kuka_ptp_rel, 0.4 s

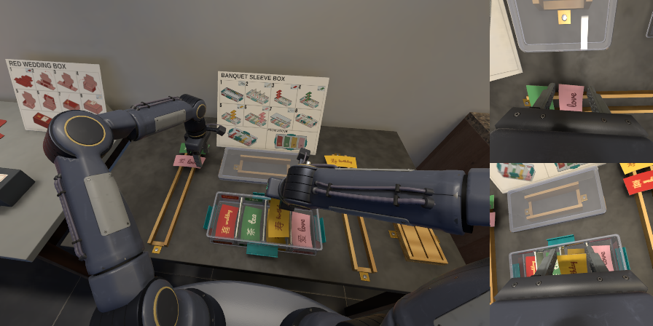R joints -16 17 24 127 -63 41 89, 395 -53 130, 48 7 -88, -6 -99 -11, 58. L joints 19 48 32 75 -46 71 -73, 572 243 54, 1 0 -100, -99 11 -1, 63. Torso joints 444. Base. Camera 50 11 654, 65 9 -76, 13 -99 0

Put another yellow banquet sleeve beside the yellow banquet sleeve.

R: PTP_REL {A1 -0.73, A2 1.89, A3 -1.98, A4 1.47, A5 -5.04, A6 -2.12, A7 5.65}
R: GRIP(52.1)
L: PTP_REL {A1 0.13, A2 0.75, A3 -0.31, A4 0.00, A5 -0.07, A6 -0.34, A7 -0.03}
